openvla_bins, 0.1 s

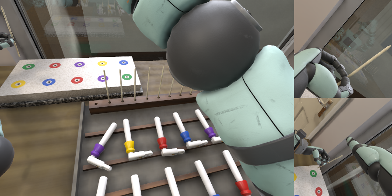R -278 -194 270, -28 56 78, -72 -66 22, 25, tips 46 87 63, 22 121 81, 3 129 86. L -423 -188 451, 82 -34 46, 56 62 -55, 0, tips 15 -32 90, 17 -44 92, 6 -37 54. Base. Head -14 23. Camera 376, 10 -70 -71

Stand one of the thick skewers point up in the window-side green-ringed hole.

128 128 128 128 128 128 79 128 128 128 128 128 128 128 128 128 127 131 131 129 128 128 1 128 128 128 128 128 128 128 128 128 128 128 128 128 128
